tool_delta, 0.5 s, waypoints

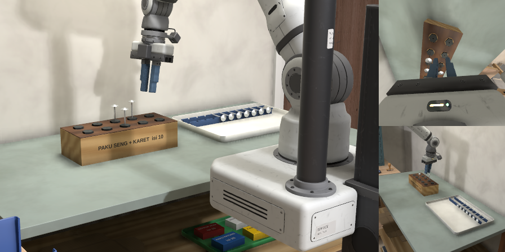R -110 342 1673, -11 98 -17, 83 0 -56, 18. Base. Camera 506, 0 26 97, 100 0 0

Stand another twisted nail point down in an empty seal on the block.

R589507487518482562500 B500500500
